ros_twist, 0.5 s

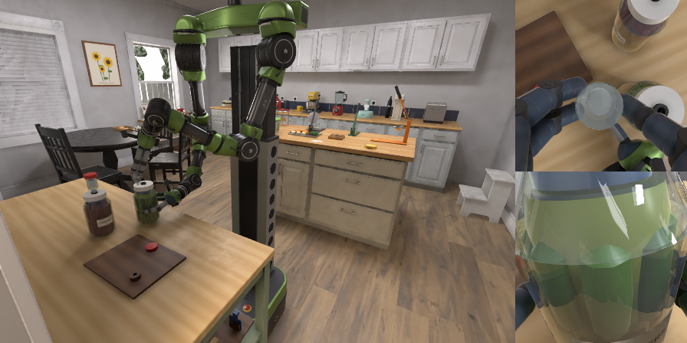R 450 -184 929, 86 -48 -17, -49 -87 0, 81, tips 0 -46 145, 12 50 146, -12 52 146. L 501 -114 1128, 35 -22 -91, -54 -84 -1, 24, tips 0 21 144, 12 -20 147, -12 -21 146. Base. Camera 998 704 1438, -80 -49 -35, -52 85 1

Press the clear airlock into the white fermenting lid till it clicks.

right_twist: {linear: {x: 0.000, y: -0.001, z: 0.000}, angular: {x: 0.00, y: 0.00, z: 0.00}}
right_gripper: {position: 0.066}
right_thumb: {thumb_x: 0.000, thumb_y: 0.000, thumb_z: 0.000}
right_index: {index_x: 0.000, index_y: 0.000, index_z: 0.000}
right_middle: {middle_x: 0.000, middle_y: 0.000, middle_z: 0.000}
left_twist: {linear: {x: -0.101, y: -0.110, z: 0.000}, angular: {x: -0.01, y: 0.01, z: -0.18}}
left_gripper: {position: 0.010}
left_thumb: {thumb_x: 0.000, thumb_y: 0.000, thumb_z: 0.000}
left_index: {index_x: 0.000, index_y: 0.000, index_z: 0.000}
left_middle: {middle_x: 0.000, middle_y: 0.000, middle_z: 0.000}
cmd_vel: {linear: {x: 0.000, y: 0.000}, angular: {z: 0.000}}
